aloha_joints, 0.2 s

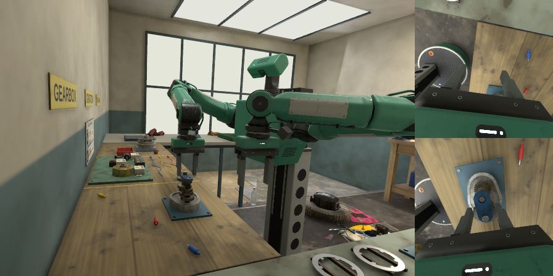R joints 109 -3 -110 79 -67 74 -5, 558 137 132, 0 0 -100, 99 -15 0, 46. L joints 119 75 -112 118 -81 92 -56, 474 398 171, 0 -1 -100, 99 -15 0, 71. Torso joints 554. Base. Camera 900 876 360, -49 -86 -12, -87 49 5
[2.069, 1.302, -1.950, 2.061, -1.409, 1.598, -0.981, 0.65, 1.900, -0.057, -1.917, 1.386, -1.170, 1.291, -0.090, 0.41, 0.554, 0.000, 0.000, 0.000]

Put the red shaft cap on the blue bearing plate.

[2.070, 1.301, -1.950, 2.062, -1.409, 1.598, -0.980, 0.65, 1.943, -0.017, -1.890, 1.432, -1.149, 1.320, -0.083, 0.41, 0.554, 0.000, 0.000, 0.000]
